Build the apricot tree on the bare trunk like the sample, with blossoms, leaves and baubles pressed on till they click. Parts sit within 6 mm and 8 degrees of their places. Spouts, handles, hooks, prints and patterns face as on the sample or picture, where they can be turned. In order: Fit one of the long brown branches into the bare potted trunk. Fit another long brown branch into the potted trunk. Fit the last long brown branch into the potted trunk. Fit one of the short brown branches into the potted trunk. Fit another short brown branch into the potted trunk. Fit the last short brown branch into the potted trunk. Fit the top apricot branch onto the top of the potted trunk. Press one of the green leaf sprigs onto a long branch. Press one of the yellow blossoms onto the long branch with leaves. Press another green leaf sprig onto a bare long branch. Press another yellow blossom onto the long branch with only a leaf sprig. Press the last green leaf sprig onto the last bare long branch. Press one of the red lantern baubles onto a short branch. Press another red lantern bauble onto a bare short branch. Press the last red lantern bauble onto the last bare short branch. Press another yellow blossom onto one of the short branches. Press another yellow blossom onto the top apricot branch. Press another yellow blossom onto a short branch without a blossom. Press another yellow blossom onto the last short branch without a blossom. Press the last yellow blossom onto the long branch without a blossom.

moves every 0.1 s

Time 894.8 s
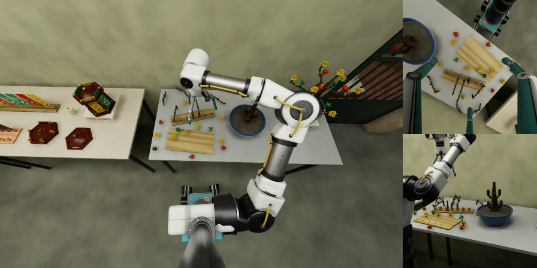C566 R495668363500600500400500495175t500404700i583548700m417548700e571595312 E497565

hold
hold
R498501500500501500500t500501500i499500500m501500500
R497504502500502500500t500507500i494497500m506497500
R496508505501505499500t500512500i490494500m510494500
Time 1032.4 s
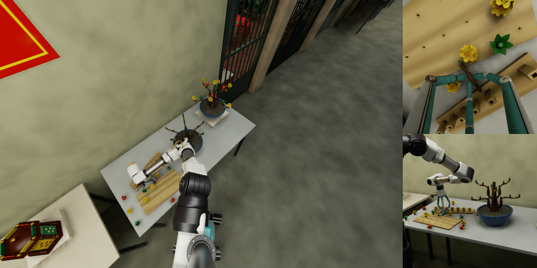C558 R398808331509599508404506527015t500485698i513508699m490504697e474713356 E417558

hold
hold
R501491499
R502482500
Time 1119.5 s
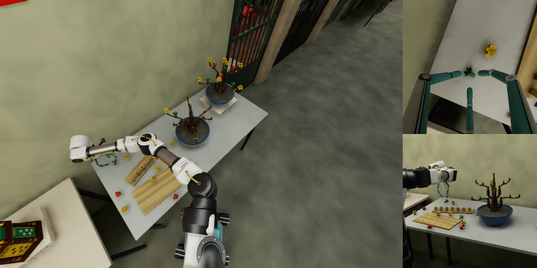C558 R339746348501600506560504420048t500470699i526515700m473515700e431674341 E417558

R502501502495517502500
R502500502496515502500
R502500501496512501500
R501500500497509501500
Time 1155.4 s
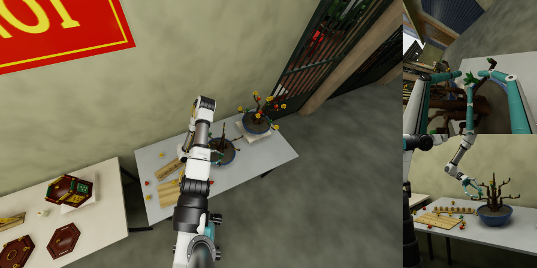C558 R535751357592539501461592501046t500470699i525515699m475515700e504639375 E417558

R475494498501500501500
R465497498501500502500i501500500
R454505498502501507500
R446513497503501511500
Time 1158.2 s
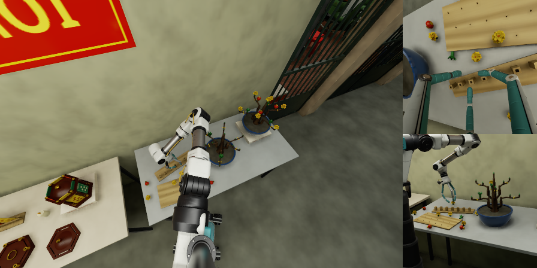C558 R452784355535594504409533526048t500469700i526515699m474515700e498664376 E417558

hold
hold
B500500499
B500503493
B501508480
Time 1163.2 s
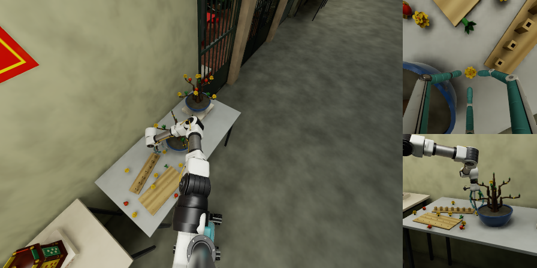C558 R415797392508600504406506535048t500469700i526515699m474515700e489680373 E417558

R501518497500500501500
R502521498
R502520498
R502516499t500502499i499499500m501499499
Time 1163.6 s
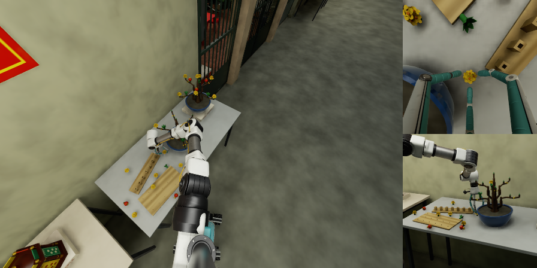C559 R415804392507600504406505535048t500469700i526515699m474515700e488684372 E417558

R502511499t500506498i495497499m506497498
R502507499t500502500i499499500m501500500
R501503499t500504499i495498499m505497499
Rt500498501i502501501m498501501
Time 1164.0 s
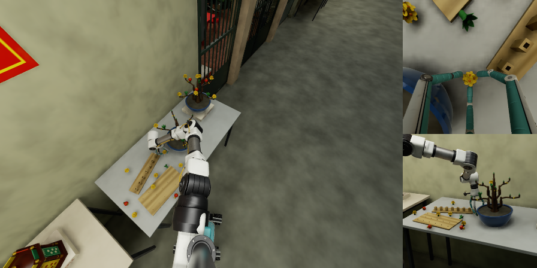C559 R415807392507600504406505535039t500474699i522513699m478513699e488687371 E417558

hold
Rt500501501i499500501m501500501
Rt500505500i496498500m504498500
hold
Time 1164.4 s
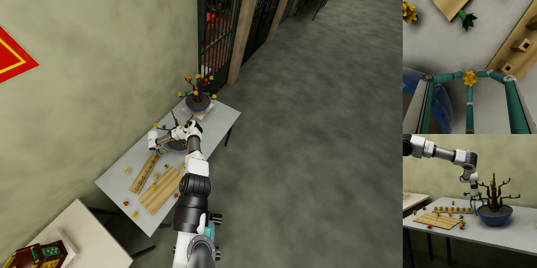C558 R415807392507600504406505535037t500475700i522513700m479512699e487687371 E417558

Rt500504499i496497499m504498499
Rt500508498i489494497m510494497
Rt500513496i483490494m517490494
Rt500513496i483490494m517490494
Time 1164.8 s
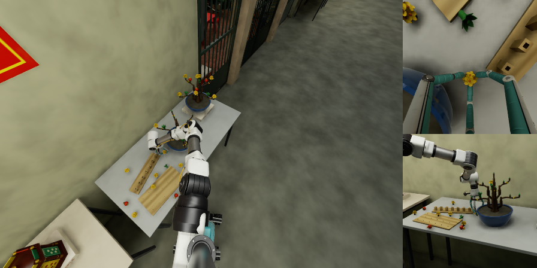C558 R415807392507600504406505535033t500478699i520512699m481512699e488687371 E417558

Rt500510497i486492495m514492495
Rt500507498i489494497m511493497
hold
Rm510494497
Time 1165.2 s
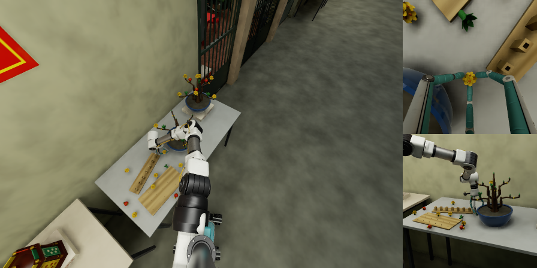C558 R415807392507600504406505535032t500478699i519512699m481510699e488687371 E417558

hold
hold
R501492499
R502484498
R505475491501502500500i490493497m511496497
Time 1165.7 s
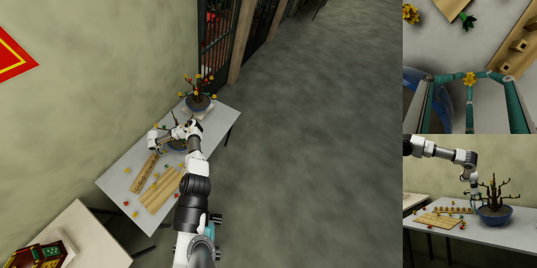C559 R415805392507600504406505535031t500478699i519512699m481510699e488685371 E417558

R511471482500505500500
R517467468500511500500
R523465458500516501500
R525464452500520501500
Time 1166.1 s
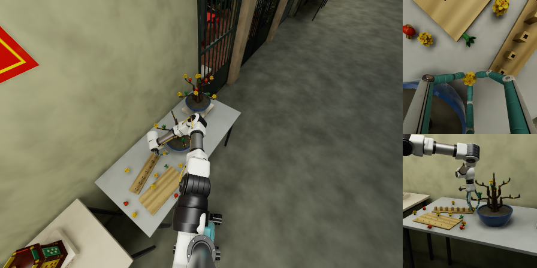C559 R420794382507600504412504547031t500478698i520511699m482511699e494675374 E417558

R526466451499522501500i488493496m511495497
R526466454499523500500t500509498i486492495m513494496
R527466458499523500500t500510497i484491494m514493495
R528464465499523500500t500506498i488494496m510496497
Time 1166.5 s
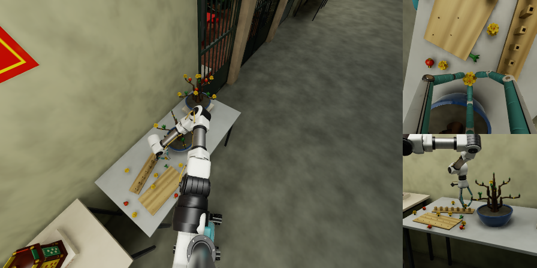C558 R428784368507600503425503566031t500478698i520511699m482511699e499660376 E417558

R529462473499523500500
R530459482499524500500t500507499i488493496m511495497
R530458491499524500500t500506499i489494496m510496497e519444492
R529457499499523500500
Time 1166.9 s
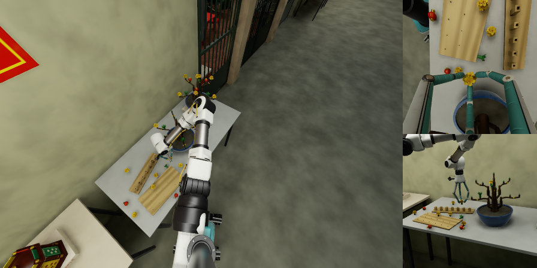C558 R438770361506600500448503585031t500478699i520511699m482511699e504642375 E417558

R529457506499523500500
R529457513499522500500
R528457518499523499500
R529458522499523499500
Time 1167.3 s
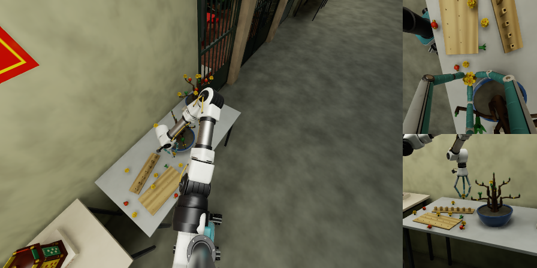C558 R448756366506600497472504596031t500478699i520511699m482511699e511623369 E417558

R530457525499523499500
R536458526500523499500
R541461525500522499500
R544471518500519499500
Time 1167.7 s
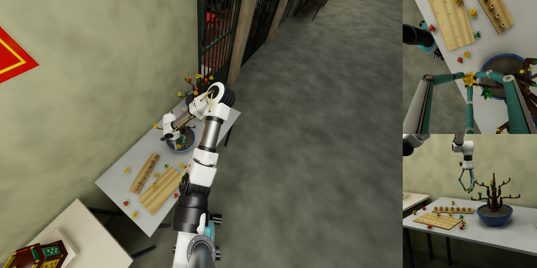C558 R458744374506600496496505600031t500478699i520511699m482511699e520608360 E417558

R543483511499516499500
R536495503499512499500
R527502499500508499500
R516504497
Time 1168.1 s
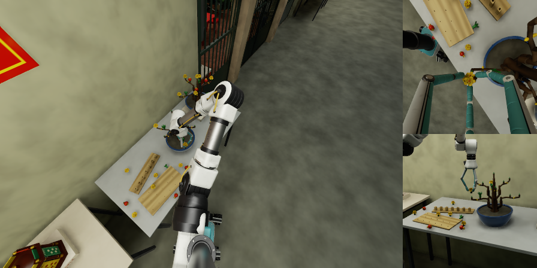C558 R471741376505600494512505599031t500478699i520511699m482511699e526602354 E417558

hold
hold
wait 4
R499499499
hold
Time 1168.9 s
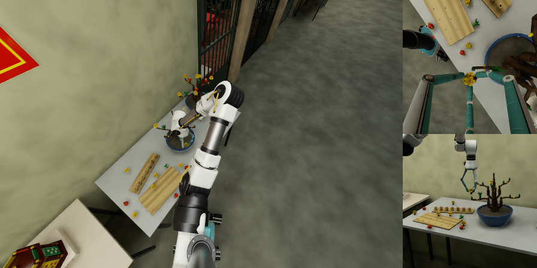C558 R472741376506600494513505599031t500478699i520511699m482511699e526601353 E417558

hold
hold
R496503499
R493506500
R491509500
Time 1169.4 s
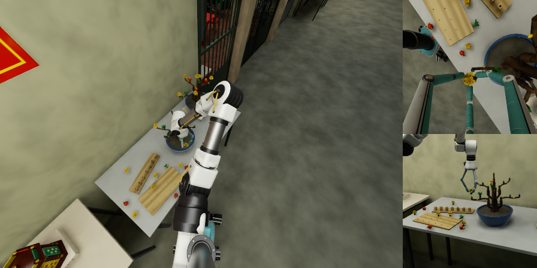C558 R471742377506600494513505599031t500478699i520511699m482511699e525602354 E417558

R493510500499500500500
R496509499
R499507498
R500505498
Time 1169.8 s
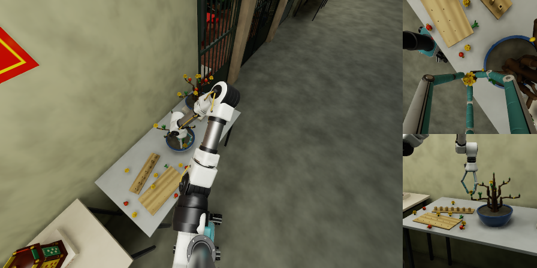C558 R469746377506600493513506599031t500478699i520511699m482511699e523605357 E417558

R500505498
R500505499
R500505499
R500504499
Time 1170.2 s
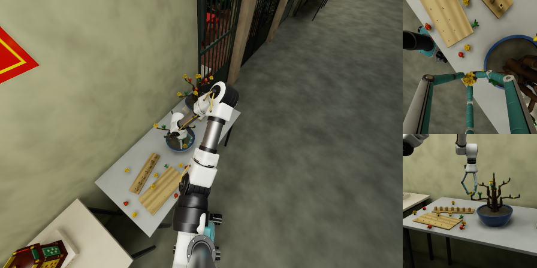C558 R469747377506600493513506599031t500478699i520511699m482511699e522606358 E417558

hold
hold
hold
R500503497t500509498i486493496m514493496
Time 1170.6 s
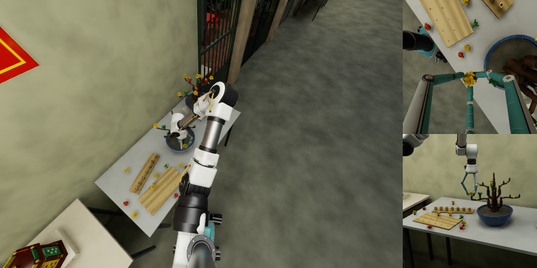C558 R469748377506600493513506599033t500477699i520511699m481512699e522606358 E417558

R501507497t500515496i479489493m520488493
R501510496t500516495i478489492m522488492e498510507
R501511497t500517495i477488492m523487491e498511507
R501513497t500519494i476487491m526485490
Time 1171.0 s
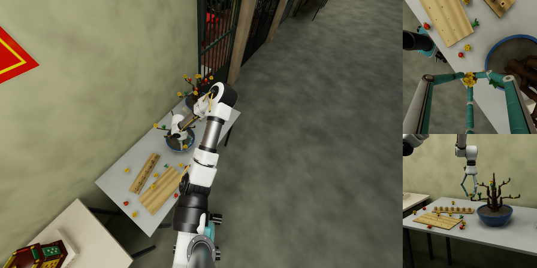C558 R469751377506600494513506599032t500478699i519511698m481512698e521607360 E417558

R501515497t500522493i472484489m529483488
R501517497t500525491i469482487m532481486
R501518497t500527490i468481486m533480485
R501517497t500528490i467480486m535479485
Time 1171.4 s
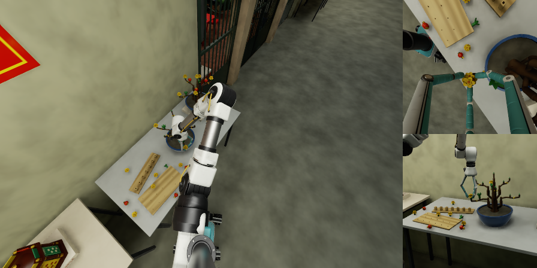C558 R469752378506600494513505599031t500478698i517511697m480511698e520609362 E417558

Ri467480486m536479485
R501515497
hold
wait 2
R501508499
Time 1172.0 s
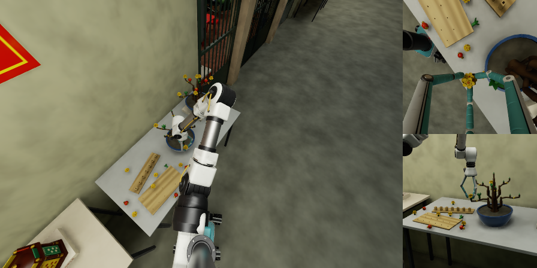C558 R469753378505600495513505599031t500478698i517510696m480512698e520609363 E417558

R500503500
R499498501
R499494501
R498491501
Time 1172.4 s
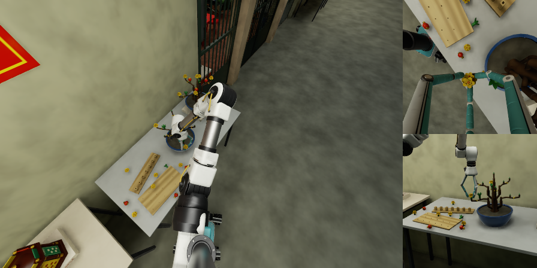C558 R469751378506600494513506599031t500477698i517510697m481512698e521608361 E417558

R498488502
R498490501
Rt500525492i470482487m532480486
Rt500519495i476485491m525484490
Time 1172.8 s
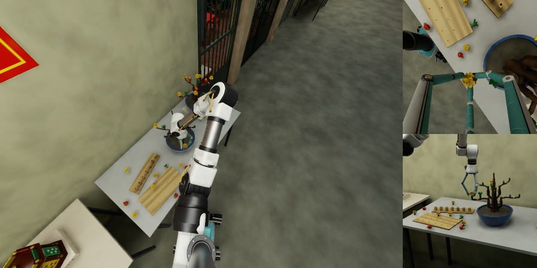C558 R469749378506600493513506599031t500478698i517511698m481513699e522607359 E417558

R500497497
Rt500520494i474484490m527483489
Rt500524492i470482487m531480487
R501499497t500528490i465479483m536477483
R501501496
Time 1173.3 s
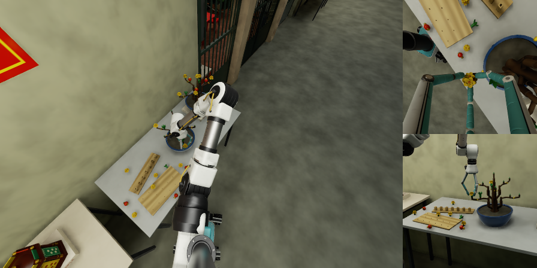C559 R469748377506600493513506599031t500478698i518511698m481513699e522607358 E417558

R501502496t500514496i482489493m519488493
Rt500499500i500500501m500500501
Rt500499500i501500500m499500500
R501500498t500498500i502501500m499501500
Rt500498500m499501499
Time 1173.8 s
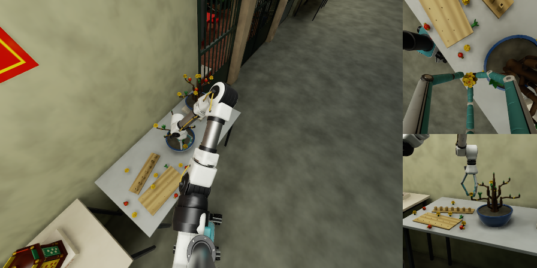C559 R469749376506600493513506599035t500476698i519513699m479514700e522607358 E417558

Rt500498500i502501500m498501500
Rt500498500i502501500m498501500
Rt500499500
Rt500499500i503501500m498500500
Rt500498501i503501501
hold
Rt500498501i502500501m499500500
hold
Rt500499500
R500498499
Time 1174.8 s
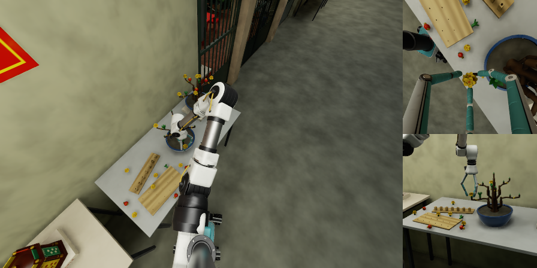C558 R469749377506600493513506599046t500471699i525514699m475515699e522607359 E417558

R500492499
R498485499t500499500i501501500m499500500
R492476496
R483471493
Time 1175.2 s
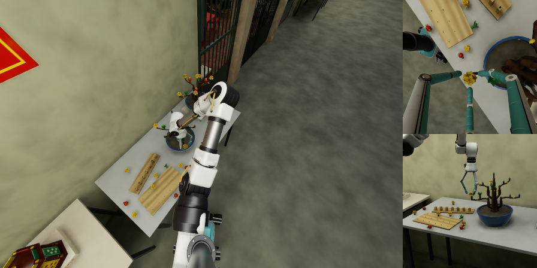C558 R468746377506600493513506599047t500470699i526515699m474515699e523605357 E417558

R469473487
R456482483500500499500
R451505480
R453528482499500498500
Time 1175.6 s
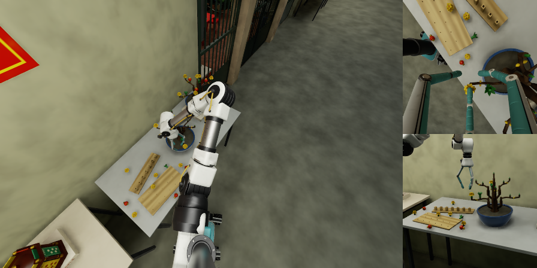C558 R454741372507600493513506599048t500470699i526515699m474515699e519607360 E417558

R459546484
R464554486
R468557487500500499500
R470557487
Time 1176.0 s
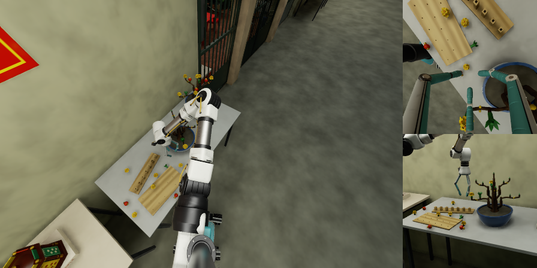C558 R443756367509599492513507599048t500470699i526515699m474515699e508625371 E417558

R470558487500499499500
R470558487
R470558487
R470556487
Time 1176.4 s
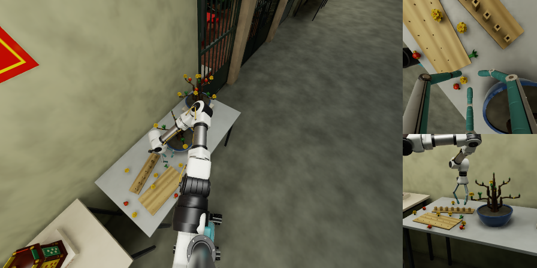C559 R432779363510599492512507599048t500470699i526515699m474515699e500651376 E417558

R472551487501500500500
R474543488
R479533491
R485524493500500500500
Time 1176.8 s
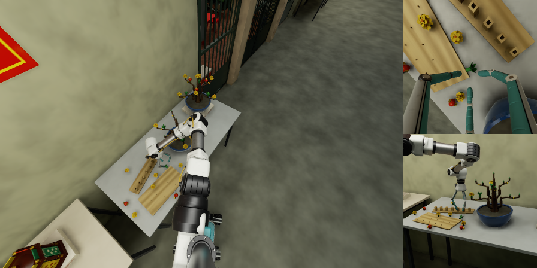C559 R423793360511599492512507599048t500470699i526515699m474515699e495674375 E417558

R492514495
R497506497
hold
hold
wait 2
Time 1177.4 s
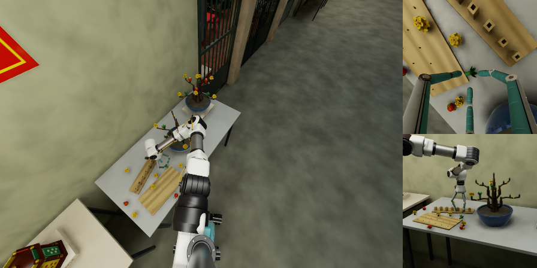C558 R421796359511599492512507599048t500470699i526515699m474515699e494679374 E417558

hold
R502498499
hold
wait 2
R502504499500502501500
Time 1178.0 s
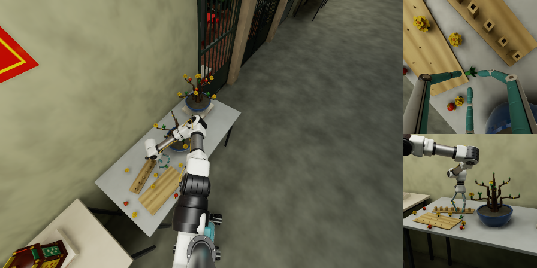C558 R422796359511599492512507599048t500470699i526515699m474515699e494678374 E417558

R503509499500504503500
R505515499501505503500
R505518499501505503500
R504519497
